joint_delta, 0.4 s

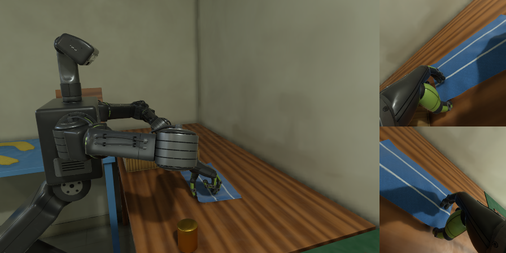R joints 95 47 -111 126 43 -71 92, 447 -150 25, 0 0 -100, 100 -1 0, 58, tips 15 10 124, 24 83 126, 6 84 125, -10 41 65, -22 39 60. L joints 81 40 -94 123 41 -82 88, 448 102 26, 0 -1 -100, -100 1 0, 58, tips 15 -10 124, 24 -84 126, 7 -83 126, -10 -41 65, -21 -39 59. Torso joints 314. Base. Camera 135 -969 488, 29 93 -24, 95 -31 -2

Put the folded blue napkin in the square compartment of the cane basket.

R575516522514594505433499t500500500i500500500m500499500r500499500l500500500 L556510544503587494437499t500499500i500500500m500500500r500501501l500501500 B500500500
